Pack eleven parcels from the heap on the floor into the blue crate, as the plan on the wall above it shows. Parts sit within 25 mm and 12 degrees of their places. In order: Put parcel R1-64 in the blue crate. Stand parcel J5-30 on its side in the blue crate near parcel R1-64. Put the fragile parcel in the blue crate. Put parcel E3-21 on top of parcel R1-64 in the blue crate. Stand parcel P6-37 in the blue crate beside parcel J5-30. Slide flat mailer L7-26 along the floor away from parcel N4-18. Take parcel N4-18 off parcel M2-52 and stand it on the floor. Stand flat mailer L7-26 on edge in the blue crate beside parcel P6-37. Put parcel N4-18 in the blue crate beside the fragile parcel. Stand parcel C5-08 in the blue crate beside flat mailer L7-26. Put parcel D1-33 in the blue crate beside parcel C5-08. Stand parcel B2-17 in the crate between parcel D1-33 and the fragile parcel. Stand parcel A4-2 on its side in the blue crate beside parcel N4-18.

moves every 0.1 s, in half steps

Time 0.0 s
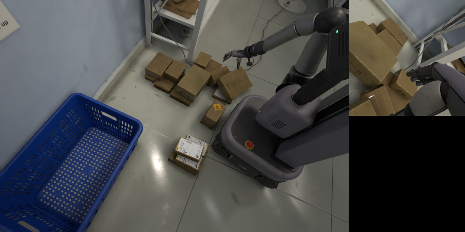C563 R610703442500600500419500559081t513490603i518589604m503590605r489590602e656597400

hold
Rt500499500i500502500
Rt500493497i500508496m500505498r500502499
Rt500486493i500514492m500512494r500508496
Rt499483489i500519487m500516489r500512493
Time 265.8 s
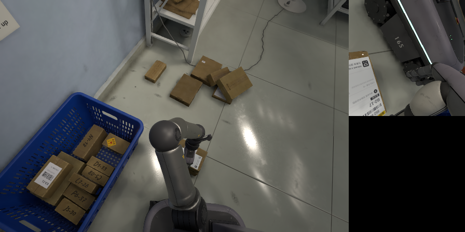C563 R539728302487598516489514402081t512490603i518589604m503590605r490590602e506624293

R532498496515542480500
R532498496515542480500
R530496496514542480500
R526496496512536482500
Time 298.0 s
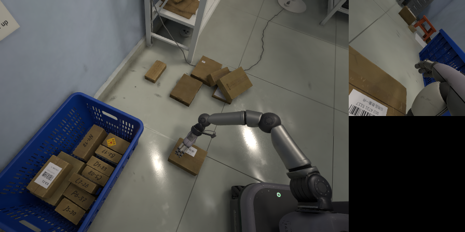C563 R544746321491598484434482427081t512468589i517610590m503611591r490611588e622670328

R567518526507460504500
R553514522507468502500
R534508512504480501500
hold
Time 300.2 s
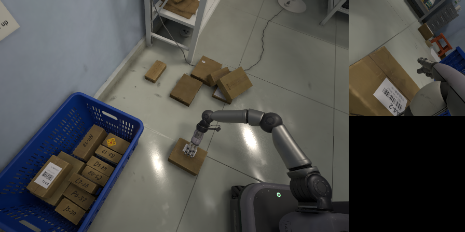C563 R555749325492599486452484414081t513483601i522620582m503613596r486617586e624671329

R497532495m500503499
R494552491500498502500m500503499
R493562489m501503499
R493562489m501503498
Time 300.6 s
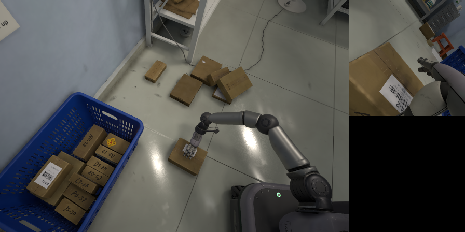C563 R554756324492599486452483414081t513483601i522620582m503618595r486620584e620674327

R493556489m500504498
R496550491m500504498
R497544495m500503498
R499534496
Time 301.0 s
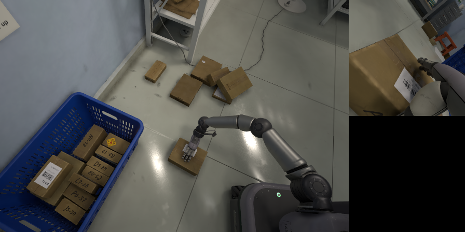C563 R553765323492599486452483414081t513483601i522620582m504623592r486620584e616678325

Rm500501499
Rm499498502
Rm499494506
Rm499492508
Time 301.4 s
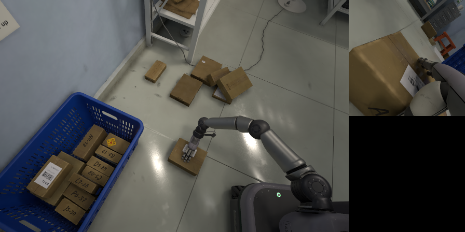C563 R553767323490598485452482414081t513483601i522620582m504627587r486620584e615680324

Rm499491508
Rt500510504m499494506
Rt498513504
Rt498521505
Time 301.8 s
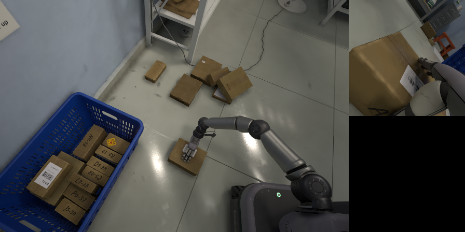C563 R553767323490598484453481414081t512491604i522620582m503626588r486620584e615680324

Rt495520503
Rt494518502
Rt498512502m500490509
Rt506507502m500489510
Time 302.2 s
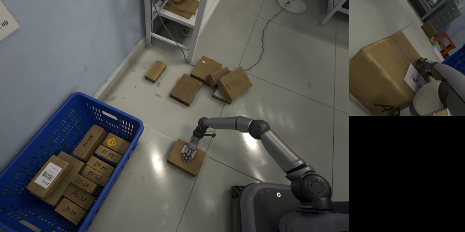C563 R553767323490598485452482414081t508502606i522620582m502628586r486620583e615680324

Rm499489510
Rt509504501m499491509
hold
hold
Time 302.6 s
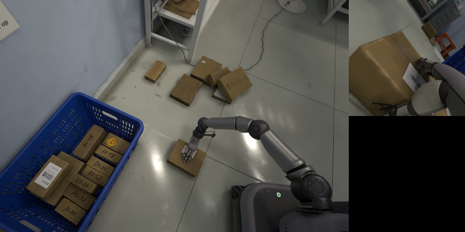C563 R553767322490598485453482414081t515501606i522620582m503628587r486620583e615680324

Rt503496499m499492508
hold
Rt500497500m499493507
Rt499500500m500493507
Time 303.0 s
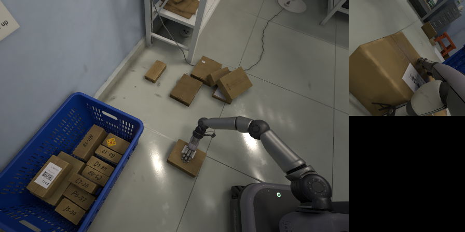C563 R553767322490598485453482414081t517498605i522620582m502628587r486620583e615680324

Rt497500500m499493507
Rt495500500m499494507
Rt495500500
Rt496500500
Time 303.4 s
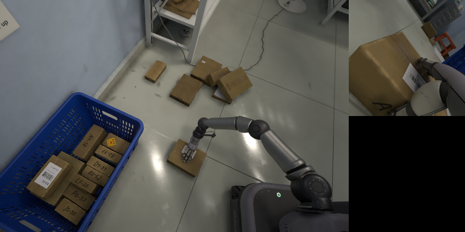C563 R553767322490598485453482414081t511498606i522620582m502628587r486620583e615680324

hold
Rm499494506
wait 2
Rt502498499
Rt501507501
Rt501522502
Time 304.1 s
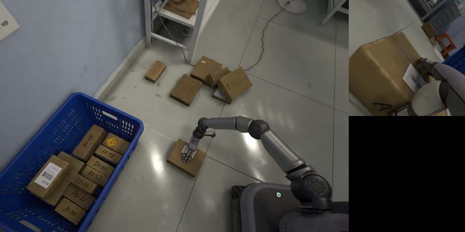C563 R553767322490598485453482414081t511498605i522620582m501628587r486620583e615680324

Rt499519502
Rt501518501
Rt504513501r500499501
R500502498t503511501m499493507r500498503
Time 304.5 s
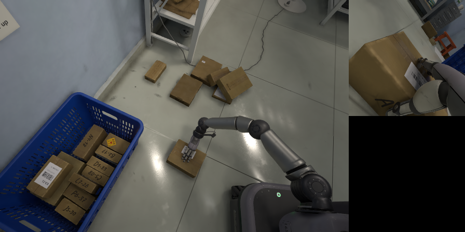C563 R553767323491598485453482414081t512509607i522620582m501629585r486620583e615680324

Ri500502497m499493508r500497504
Rt503508501
Rt503508500i500501498r500496504
hold
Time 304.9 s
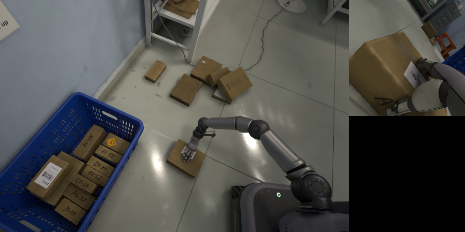C563 R553767323490598485453482414081t514511607i522620582m501629586r486620584e615680324

hold
hold
R499500494506502492500
R498496490512502489500
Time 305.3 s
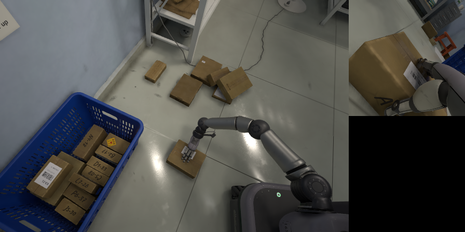C563 R553767322491599485453483414081t515509607i522620583m501629586r486620584e615680324

R495492487515502488500
R495488487519500487500
R492488485519500487500
R492488484521500486500t505508500i501503496r500500499
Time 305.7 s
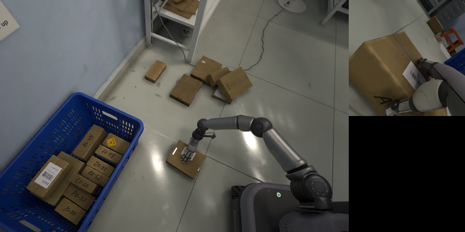C563 R552764321496600493452492413081t516509607i522620582m500629586r485620584e615676325

R489486482523502484500t507508500
R488482478527502483500t508508500
R485478473532500480500t504508501r500499501
R483474467535500477500t499509502i500501499m500492509r500498502
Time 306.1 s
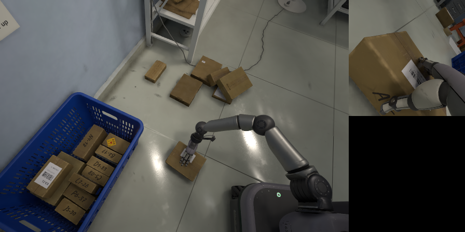C563 R550761318503600505451506413081t523510607i523621581m501630585r486621582e614670325

R480472464539500476500t493509501m501492509r499497504
R480474464541500475500
R480476462541500475500
R482480461543500473500e428438446
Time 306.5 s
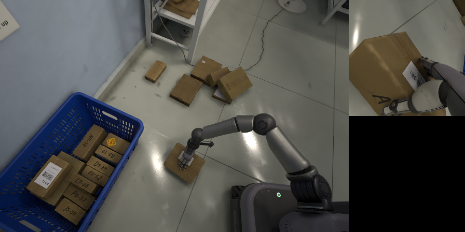C563 R547755313513596523453526416081t518509607i523622580m500629586r485619584e608661322

R481482459543500473500
R481486459543500473500t500510500i500499501r501501499
R481490457543500473500t501511501r502502498
R481492457543500473500t502511501i500498502r502502497
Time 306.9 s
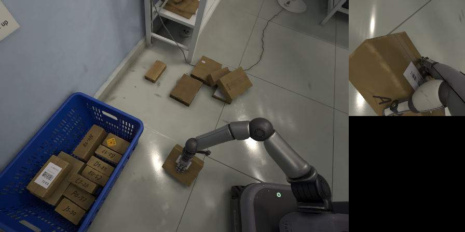C563 R543750307524588542457548424081t517508607i523621581m500628587r486620583e597652312

R481494457543500475500t504511501i500498503
R483496457543500475500t503510500r499500500
R483498457543500473500t500511500
R482500455543500473500
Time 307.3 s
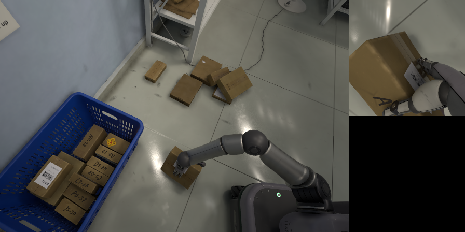C563 R539747300533574558464567435081t515507607i522620583m500627588r486621583e586648298

R482504453543500473500
R482508453541500475500
R482510453541500475500
R482512453539500476500
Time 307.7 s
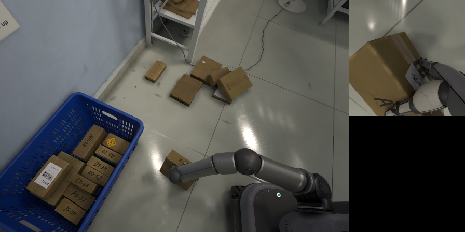C563 R535745293541556572472583451081t513507606i522619583m500627588r485621583e577651282

R485514458536500479500
R491514465529500482500t509512501i500501499r500499501
R498512476519500487500t514512500m501495505
hold
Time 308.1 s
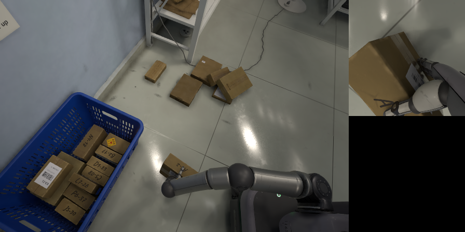C563 R533746288545542579480591463081t516506606i522620582m500625590r485620584e573660270

Ri500501499m500496504
Rt508512501
Rt506511501
hold
R507504502t503505500m500498502
R504500501500500500500t500499500m501500500
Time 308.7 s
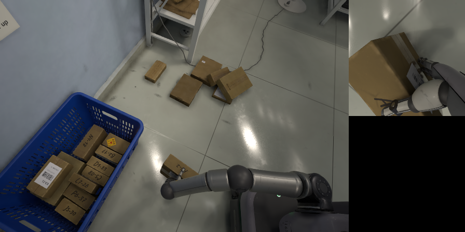C563 R533746287545541579481591464081t518506606i522621582m499625590r485620584e573661269

R504496501497500503500t500499500i500501499m500501499r500501498
R502492500495500503500t501498500i500502497m501503497r500503497
R502488500495500503500t501498500i500503495m501503496r500504495
R500484500495500503500t499497499i499503496m502497502r501502496
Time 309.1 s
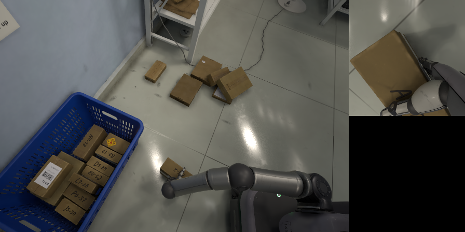C563 R533745287545544578480590461081t519504606i522622580m499628586r485623580e573659270

R500478498493500506500t497492497i497499500m503491501r503496501
R497472497488500509500t496484496i496495505m504486499r503493505
R498462499480500511500t497476492i497490508m504484497
R500458502473500515500t497473487i498491508m503492496r501493505
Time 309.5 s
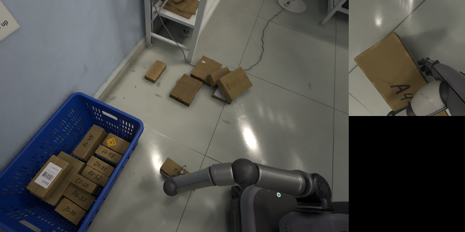C563 R533741286542552574475585454081t515485601i518615586m504613586r488616584e575653273

R503454503468500519500t497479486i499494505m502494498r501495503
R503452503466500519500i500497503m500499504r501496502
R505454505462500520500t499495495i500498501m499499505r501498501
R506458509460500522500m499500505
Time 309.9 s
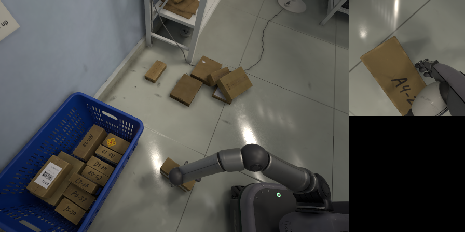C563 R533734287535570562467571438081t512469589i518611589m504611589r490611587e580643283

R509464512460500522500
R510470514460500522500
R510474514464500520500
R507480513470500518500
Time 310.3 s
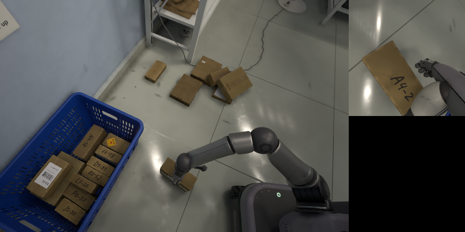C563 R534730289526585545459552425081t512469589i518610589m504611591r490611587e589639297

R504484509479500514500e536506551
hold
hold
R502498500
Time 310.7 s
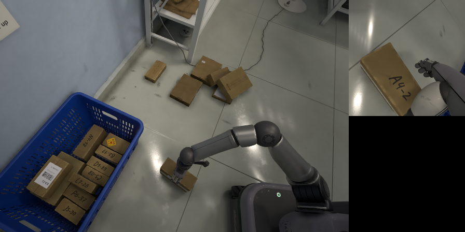C563 R534729289522590539457545421081t512469589i518610589m504611591r490611587e594640303

hold
hold
R500496502494500501500t500503503i500496504m500496504r500496504
R500494502487502505500t500510508i500488510m500488509r500488510
R500490500478502512500t500511509m500488509r500488509
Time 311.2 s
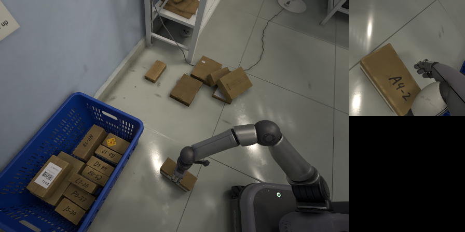C563 R534729289521591536456542420081t512472592i518606593m504606595r490607591e595640304

R501488496471502516500t500509506i500486509m500487508r500487509
R498488492466500519500t500506503i500492504m500495503r500494504
R497490488464500521500t500504502i500494503m500495503r500495503
R494494483464500521500t500505503i500498501
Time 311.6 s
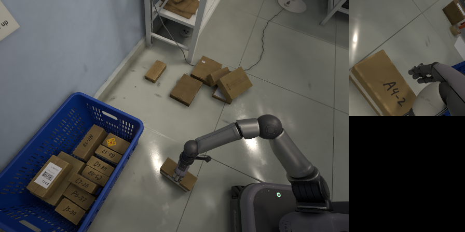C563 R534728288512597520453523415081t512482599i518593602m504595602r490595600e601644312

R493494481468502520500t500503502m500499500
R494494483473502517500t500503500i500494502m500496501
R494496485479502514500t500498499i500500501m500499500
Rt500505502i500499500
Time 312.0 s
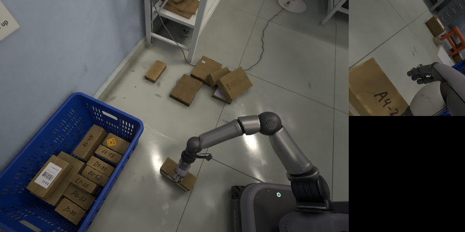C563 R532727285502600503451504413081t512485601i518590603m504592603r490594600e605649318

R499498494493500504500t500513504i500496501m500499500
Rt500501500i500500499m500501500
Rt500497499i500506498
hold
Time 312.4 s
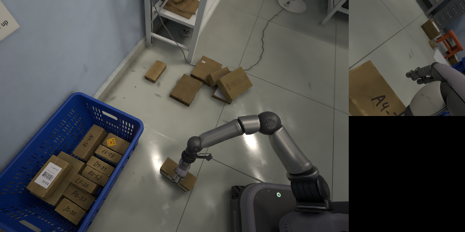C563 R532727284501600500451500413081t512489602i518588604m504593603r490594600e606650318

hold
R499522504500506500500i500502499
R498546507500514502500
R498566509502516501500i500501499
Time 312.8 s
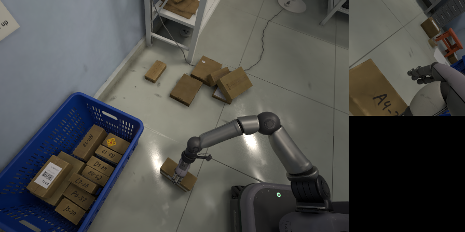C563 R532730284500600500448500414081t512486602i518591603m504593603r490594600e606651318

R498570507502516501500
R497566505
R499556502500506500500i500504498
R500536500
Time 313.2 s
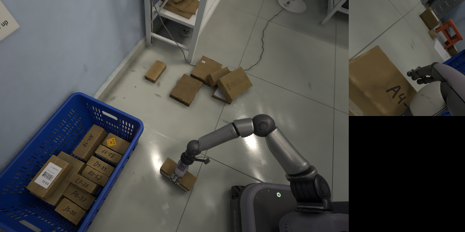C563 R531741285500600501443501418081t512486602i517590604m504593603r490594600e603656318

R500518500
hold
hold
hold
Rt500503502i500495502m500497502r500495502
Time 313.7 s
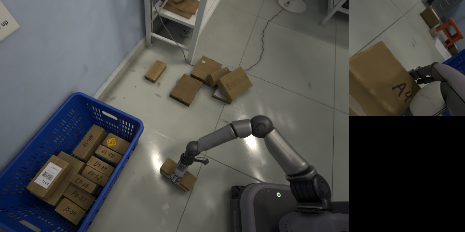C563 R531743285500600500442501418081t512486602i517591603m504593603r490594600e603658318

Rt500505502i500494502m500496502
Rm500496501r500495501
Rt500504502i500501500m500495501r500496500
Rm500494500r500495500
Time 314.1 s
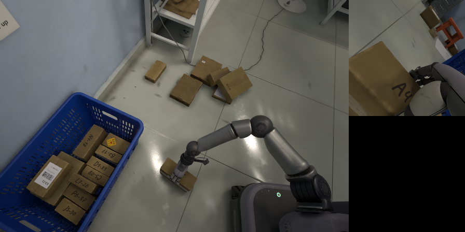C563 R531743285500600501442501418081t512491604i517587605m504588605r490588602e602657318

Rm500494501r500494500
Rt500503501m500495500r500494500
Rt500506500i500501499m500495500r500494500
Ri500501500m499500500r500499500
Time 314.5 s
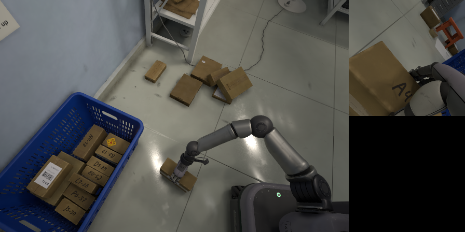C563 R531743285500600501442501418078t512495605i517588604m504582605r490582602e602657318

hold
Rt500504500i500502499
Rt500506500
Rt500506500
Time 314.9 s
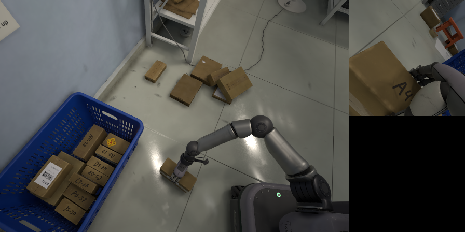C563 R531743285500600501442501418074t512500604i517590604m503584605r490583602e602657318

Rt500501500
Rt500511501i500494502m500495500r500497501
Rt501522499i500488503m500492500r500495501
Rt501530497i500484504m501489500r500494501
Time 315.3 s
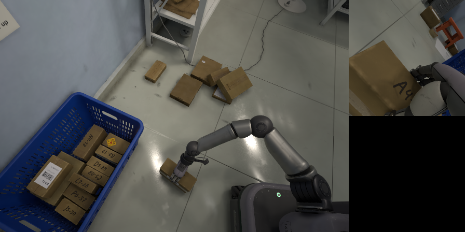C563 R531743285500600501442501418070t513503605i517587604m503584605r490584602e602657318

Ri500487503r500493501
Rt501531494i500484503m501484499
hold
Rm500485499r501493501
Rt501531495
hold
R502486500
R502460500
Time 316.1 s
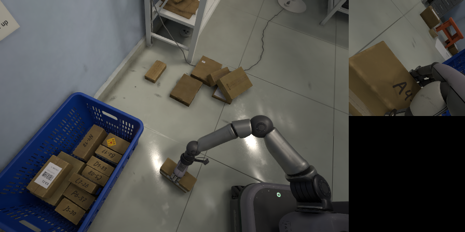C563 R532743285501600500442501418067t513504604i518584605m503582605r490582602e603657318

R500430498
R494402500500504502500t500533495i499487503
R484384504502512500500
R470372512500524500500
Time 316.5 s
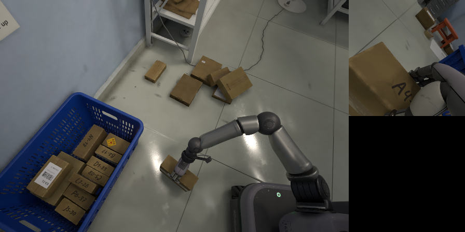C563 R530728286501600501439501421068t513502604i517586605m503581605r490581603e606650318

R458364521500536498500m501488500r500496500
R450362529498544499500
R445362537498548500500
R446362540497550503500e508444475
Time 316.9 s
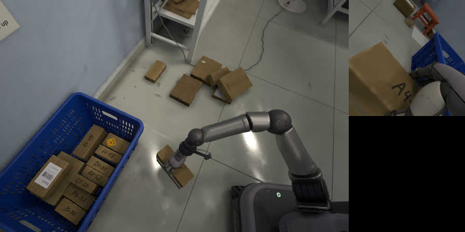C563 R522707290501600499422501437068t512502604i517585605m503581606r489581602e607639315

R449362544497552503500
R454362547497552505500
R460360547498550507500
R467360548496548509500
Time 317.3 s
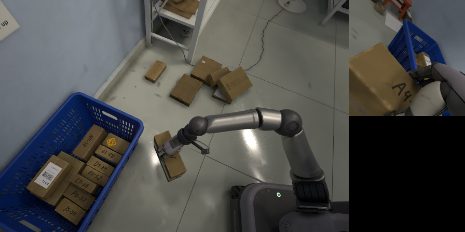C563 R514686298499600497408498462068t512502604i517585605m503581606r489581602e609630310

R474372544496542509500
R482392535498534507500
R490424525499524504500
R495452514499514504500i500487502m500489499r501495500
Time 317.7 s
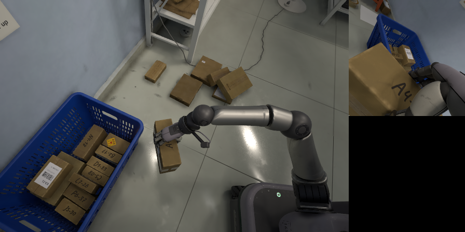C563 R511670304494600496402494480068t512502604i517585605m503581606r489581602e610624305

hold
hold
hold
hold
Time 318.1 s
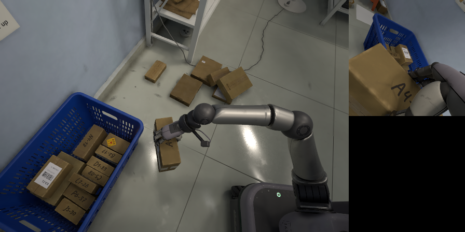C563 R511669304493600496402493482069t512502604i518586605m503580606r490580602e610623305

hold
hold
R501494498
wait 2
B502500500
Rt502535494 B508501500
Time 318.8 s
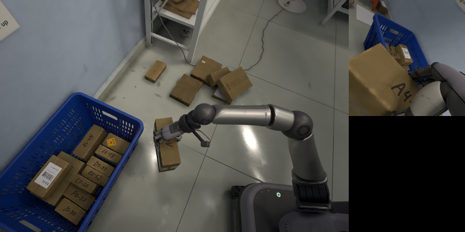C563 R511669304493600496402493482069t512502604i518586605m503580606r490580602e610623305

B517503500
B526505500
B534506500
B541507500
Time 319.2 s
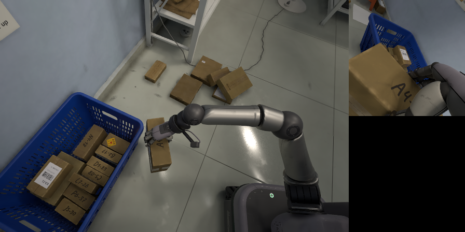C563 R500669303493600496402493482069t512502604i518586605m503580606r490580602e599623304

Ri498488502 B548508500
B554509500
B559510499
B562511499
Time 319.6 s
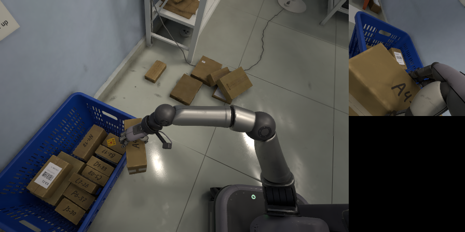C563 R477669302493600496402493482069t512502604i517586605m503580606r490580602e576623303

B565512500
B567512500
B568512500
B567511500
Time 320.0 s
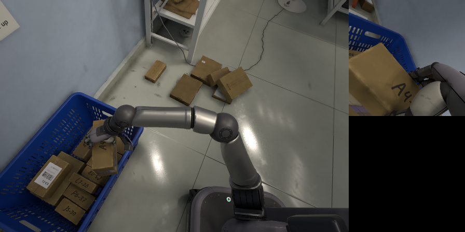C563 R447669300493600496402493482069t512502604i517586605m503580606r490580602e546623300

B565511500
B562511500
B558510500
B553509499
